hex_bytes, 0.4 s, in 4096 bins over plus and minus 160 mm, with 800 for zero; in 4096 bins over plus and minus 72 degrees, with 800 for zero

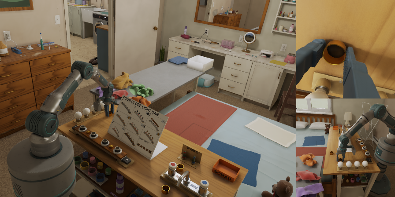R -255 1046 1670, 0 100 0, -62 1 -79, 41. Base. Camera 1863, 3 46 89, 100 -7 0

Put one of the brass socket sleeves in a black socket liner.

80483073F7FC802800A13800800800
